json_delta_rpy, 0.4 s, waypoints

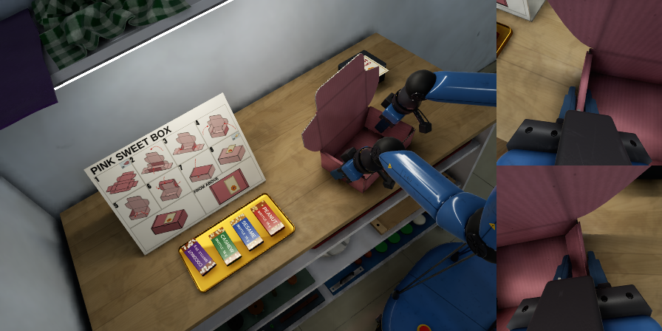R 488 -103 46, 40 -4 -92, 0 -100 4, 33. L 487 115 28, 60 8 -80, 4 -100 -7, 16. Base. Camera 82 612 927, 55 -30 -78, -66 -72 -19

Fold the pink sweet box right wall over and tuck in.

{"right": {"position": {"x": 6.1, "y": -11.1, "z": -8.0}, "rotation": {"roll": -1.7, "pitch": -13.6, "yaw": -1.2}, "grip": 0.16}, "left": {"position": {"x": 1.0, "y": 1.5, "z": -8.4}, "rotation": {"roll": 0.7, "pitch": -1.4, "yaw": 0.5}, "grip": 0.14}, "base": {"forward": -0.1, "left": 0.5, "turn_left": 0.0}}
